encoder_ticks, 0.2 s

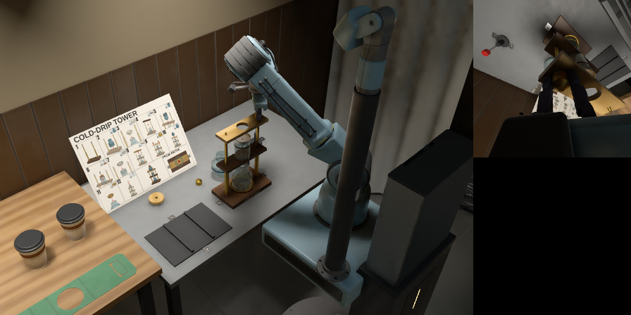R joints -33 46 -65 113 33 66 53, 509 -90 307, 0 0 -100, -77 63 0, 24. Torso joints 576. Base. Camera -513 946 1285, 57 -52 -63, -67 -74 0
1674,2568,1309,3336,2429,2798,2654,24,576,0,0,2048

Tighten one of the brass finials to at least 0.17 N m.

1646,2616,1240,3343,2460,2864,2855,0,576,0,0,2048
